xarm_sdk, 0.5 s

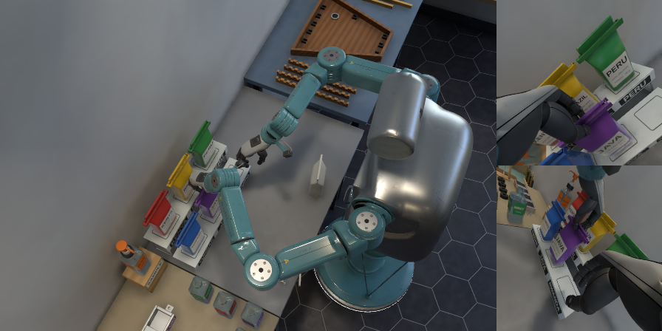R 486 99 203, -1 6 -100, 84 55 3, 28, tips 15 26 124, 21 69 126, 5 68 125. L 578 264 230, 0 -1 -100, -100 -1 0, 11, tips 15 -35 124, 21 -60 125, 4 -61 125. Base. Camera 87 726 1641, 25 -38 -89, -89 -45 -6
right.set_servo_cartesian([485.7, 99.2, 202.6, 178.5, -3.3, 123.1])
right.set_gripper_position(247)
right.move_thumb(15.0, 25.5, 124.1)
right.move_index(21.3, 68.7, 125.6)
right.move_middle(4.6, 68.1, 125.2)
left.set_servo_cartesian([577.7, 263.8, 229.8, -179.8, -0.3, -89.5])
left.set_gripper_position(96)
left.move_thumb(14.9, -34.6, 124.2)
left.move_index(21.4, -60.1, 125.1)
left.move_middle(3.8, -60.7, 125.2)
base.move(0.0, 0.0, 0.0)

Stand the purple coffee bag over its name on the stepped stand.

right.set_servo_cartesian([485.6, 99.2, 202.7, 178.5, -3.3, 123.1])
right.set_gripper_position(244)
right.move_thumb(14.9, 25.7, 124.1)
right.move_index(21.2, 69.2, 125.6)
right.move_middle(4.6, 68.4, 125.2)
left.set_servo_cartesian([578.0, 263.8, 214.9, -179.7, -0.3, -89.5])
left.set_gripper_position(0)
left.move_thumb(15.9, -52.6, 118.2)
left.move_index(20.4, -48.1, 121.1)
left.move_middle(4.8, -53.7, 122.2)
base.move(-0.1, 0.0, 0.0)
